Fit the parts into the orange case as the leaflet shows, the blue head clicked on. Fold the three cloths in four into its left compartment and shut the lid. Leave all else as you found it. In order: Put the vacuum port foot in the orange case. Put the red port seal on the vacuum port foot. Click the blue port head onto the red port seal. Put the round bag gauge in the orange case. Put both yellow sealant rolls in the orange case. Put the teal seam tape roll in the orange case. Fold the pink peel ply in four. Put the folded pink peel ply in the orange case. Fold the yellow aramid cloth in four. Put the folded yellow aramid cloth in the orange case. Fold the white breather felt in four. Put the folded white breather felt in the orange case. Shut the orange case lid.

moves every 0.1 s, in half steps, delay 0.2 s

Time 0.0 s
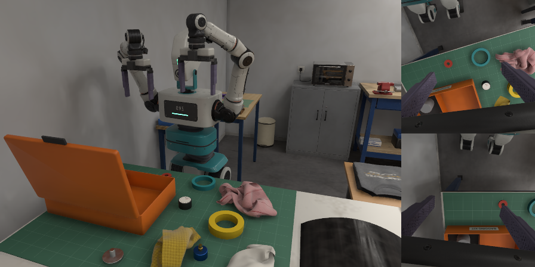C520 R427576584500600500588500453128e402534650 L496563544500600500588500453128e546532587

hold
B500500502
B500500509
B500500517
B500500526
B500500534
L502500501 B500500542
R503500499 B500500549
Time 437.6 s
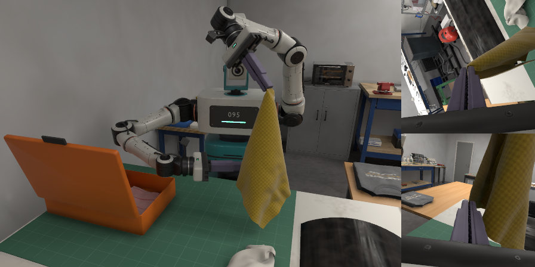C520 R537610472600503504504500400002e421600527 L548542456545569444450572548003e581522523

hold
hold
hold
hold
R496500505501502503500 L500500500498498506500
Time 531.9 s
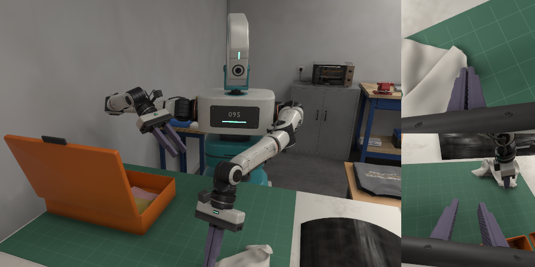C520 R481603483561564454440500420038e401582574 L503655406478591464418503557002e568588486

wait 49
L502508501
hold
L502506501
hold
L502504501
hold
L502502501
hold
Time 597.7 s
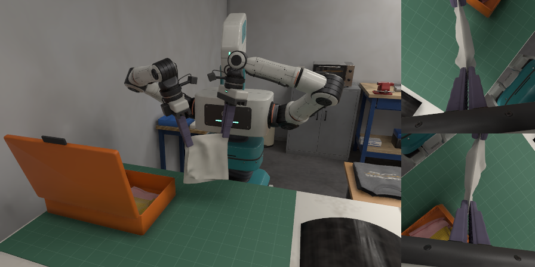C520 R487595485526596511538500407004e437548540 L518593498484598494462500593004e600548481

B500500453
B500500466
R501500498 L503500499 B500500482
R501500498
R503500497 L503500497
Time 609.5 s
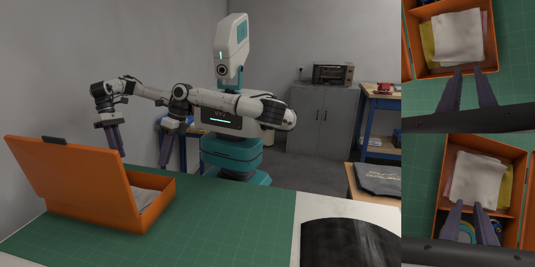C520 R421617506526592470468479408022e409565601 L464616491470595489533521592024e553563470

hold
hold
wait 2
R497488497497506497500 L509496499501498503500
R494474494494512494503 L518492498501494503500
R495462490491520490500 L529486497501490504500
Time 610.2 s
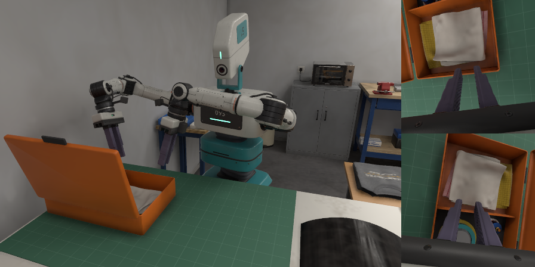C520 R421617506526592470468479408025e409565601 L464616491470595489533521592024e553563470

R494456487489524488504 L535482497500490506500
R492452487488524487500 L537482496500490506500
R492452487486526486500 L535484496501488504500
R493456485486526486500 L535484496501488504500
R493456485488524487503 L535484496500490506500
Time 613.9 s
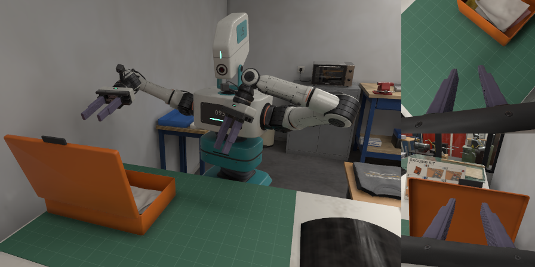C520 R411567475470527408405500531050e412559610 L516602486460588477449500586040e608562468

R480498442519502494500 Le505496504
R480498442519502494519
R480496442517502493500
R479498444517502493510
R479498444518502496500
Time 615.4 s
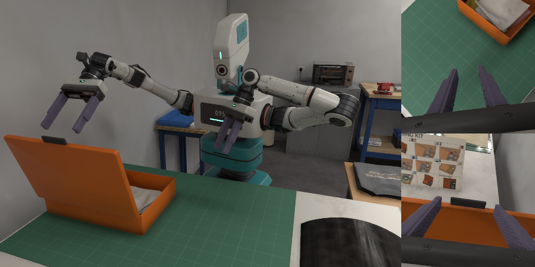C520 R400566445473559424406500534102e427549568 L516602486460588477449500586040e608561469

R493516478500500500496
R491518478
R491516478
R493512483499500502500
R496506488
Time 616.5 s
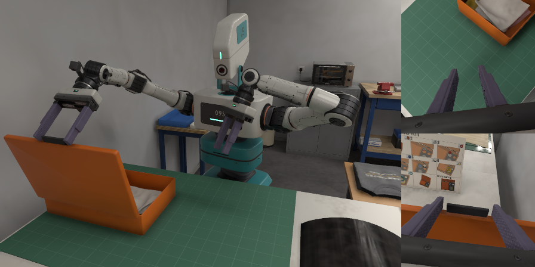C520 R397572438473558424406500534096e429553560 L516602486460588477449500586040e608561469

hold
R500500500500500500497
hold
R500500500500500500497
hold
R500500500500500500497
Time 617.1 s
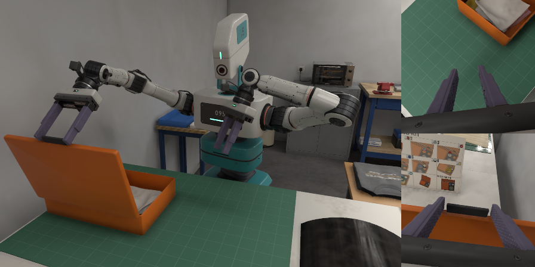C520 R397572438473558424406500533090e429553560 L516602485460588477449500586040e608561469

hold
R500500500500500500497
hold
R500500500500500500497
hold
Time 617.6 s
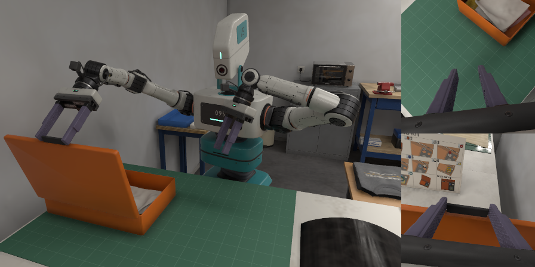C520 R397572438473558424406500533081e429553560 L516602485460588477449500586040e608561469

R500500500500500500497
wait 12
R504496512
R510494525501500498500
R514490539503500499500
R518490546
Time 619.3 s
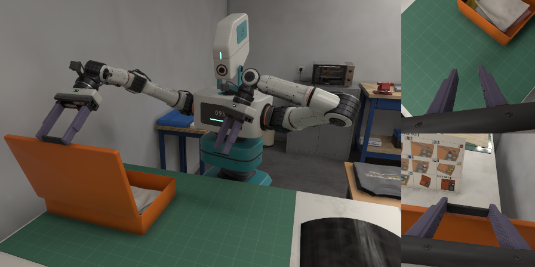C520 R397571438472558424406500534080e429553561 L516602485460588477449500586040e608561469

R519492549503500499500
R520494552e487478550
R520496552505500498500
R520498552
R519500549
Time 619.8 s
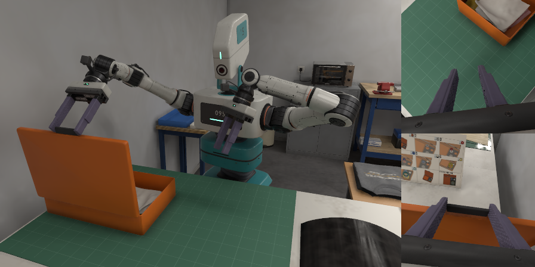C520 R402569451473559424406500534080e424548575 L516602485460588477449500586040e608561469

R519500549503500499500
R521504550505500498500
R519506549
R519508549503500499500
R519510549
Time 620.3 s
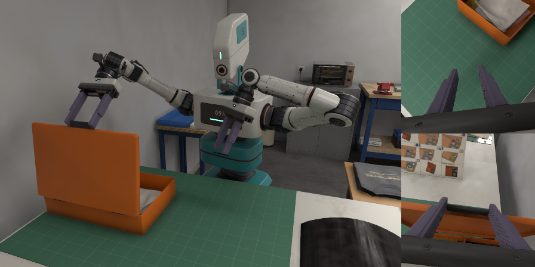C520 R407569465474562426406500534080e421546588 L516602486460588477449500586040e608561469

R519512549505500498500
R519514547e497500539
R519516547
R519520547505500498500
R518522545
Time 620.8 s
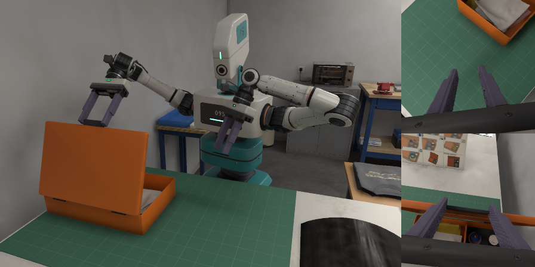C520 R412573478474563427406500533080e418547600 L516602485460588477449500586040e608561469

R518524545
R518528545504500499500 L502500501
R517530542505500498500
R518532540505500498500
R516534538505500498500
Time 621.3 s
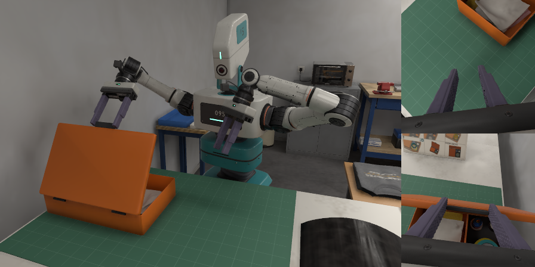C520 R416579491475565429406500534080e416551610 L516602486460588477449500586040e608561469

R516536538e497514527
R515536535504500499500
R512530526504500499500
R509522516
R506512506
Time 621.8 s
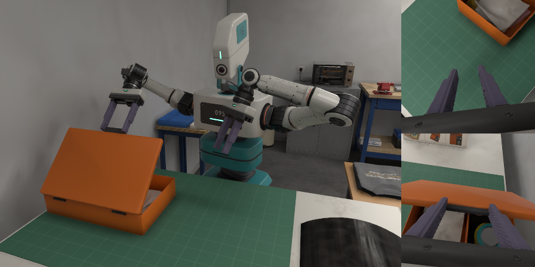C520 R420589502475568431406500534080e414556619 L516602486460588477449500586040e608561469

hold
hold
hold
R505508504503500499500
R509518512
R511528517503498499500
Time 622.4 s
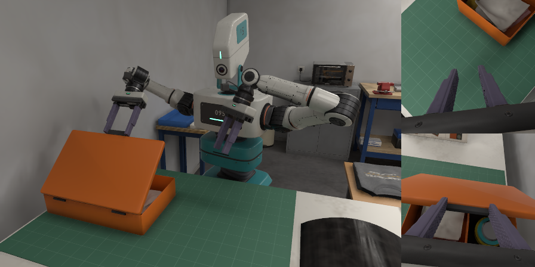C520 R421592504475569432406500534080e414558620 L516602486460588477449500586040e608561469

R512534521
R514538522503498499500
R514540522503500497500
R512540521505500498500
R512542519
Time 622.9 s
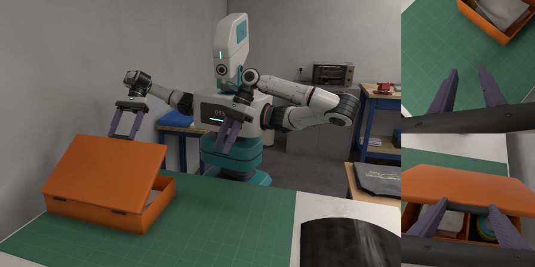C520 R423599510476570433406500534080e413563625 L516602486460588477449500586040e608561469

R512542519503498499500
R511542517503498497500
R511544517505500498500
R512546515
R511546512505500498500
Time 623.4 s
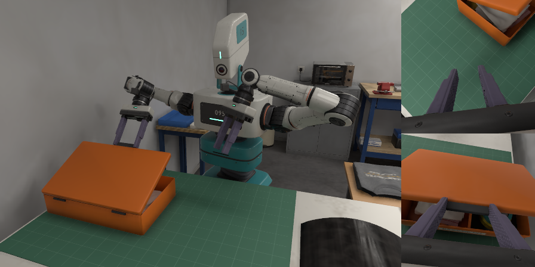C520 R425610516477572434406500533080e412570629 L516602486460588477449500586040e608561469

R509546512505500498500
R509548510507500498500
R508546507505500498500
R507538505505498498500
R506524502
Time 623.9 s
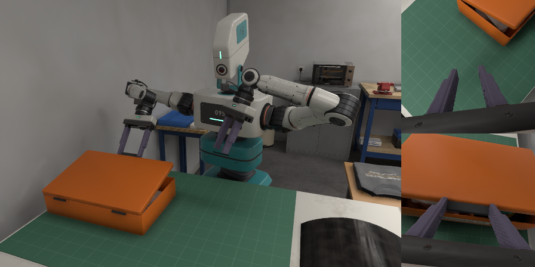C520 R427622520477574437406500534080e412576631 L516602486460588477449500586040e608561469

R504514499
hold
hold
hold
hold
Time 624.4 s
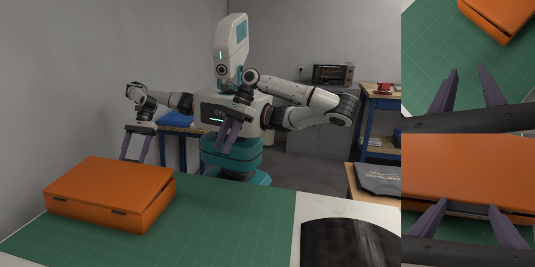C520 R427628521478575438406500533080e411578632 L516602486460588477449500586040e608561469

R505504498503500499500
R505506498
R504510499
R504510499503500497500
R504510499
R504508499503500499500
R506510500503500499500
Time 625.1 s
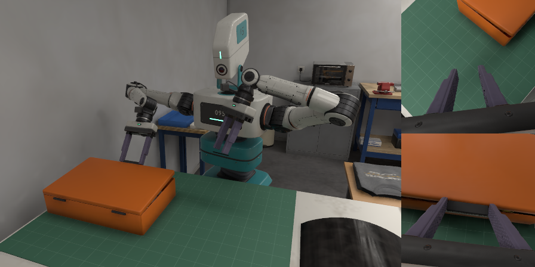C520 R427630522478577439406500534080e411578631 L516602486460588477449500586040e608561469

R506510500
R506510500503500497500
R506510500e498504493
R506510500e498508495
R506510500503500499500e496508494
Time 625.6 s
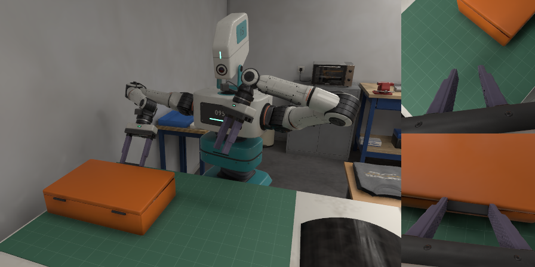C520 R427633522479578440406500533080e411578631 L516602486460588477449500586040e608561469

R506510500e497500497
R506508500e499496497
R506506500e499496497
Re498502493
R506508500
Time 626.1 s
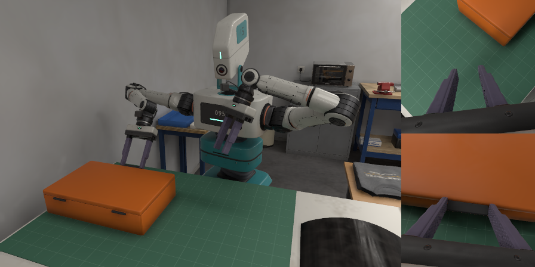C520 R427635522479578441406500534080e411580630 L516602486460588477449500586040e608561469

hold
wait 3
R500500500500500500500
hold
hold
hold
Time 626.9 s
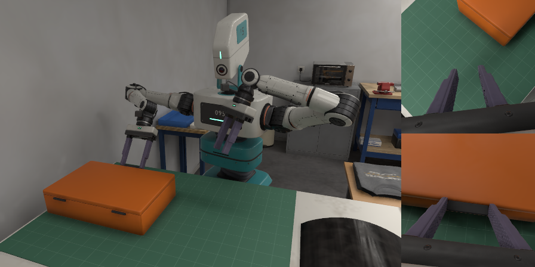C520 R427635522479578441406500534080e411581631 L516602486460588477449500586040e608561469

hold
hold
hold
hold
R500500500500500500524
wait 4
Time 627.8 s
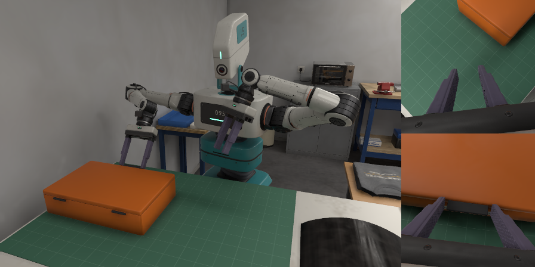C520 R427634522479578441406500534101e411581631 L516602486460588477449500586040e608561469

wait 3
R505492504505500498503
R508480507508500494506
R507464511510500495500
R505452515510500497510
R505446517510500497500
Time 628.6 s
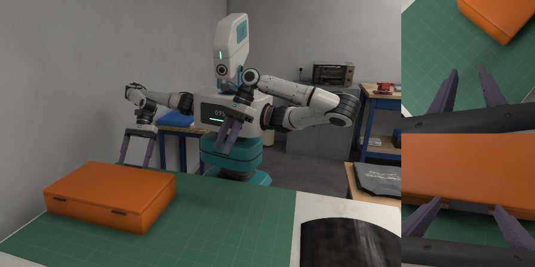C520 R428632523480580443406501534104e411579630 L516602486460588477449500586040e608561469

R505446517507500498504
R505448517505500498500
R505448517505500498504
R505446517504500499500
R505446517504500499504
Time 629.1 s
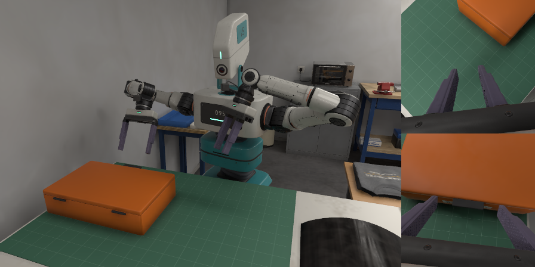C520 R430618527483584449406501534118e411575629 L516602486460588477449500586040e608561469

R506448519507500498500e505474498
R504450518e508474496
R504460514504500499500e505480498
R503472510
R501486504
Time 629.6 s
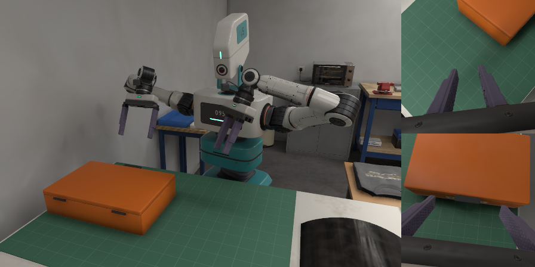C520 R431603532484587453406500534126e413569629 L516602486460588477449500586040e608561469

hold
hold
hold
hold
hold
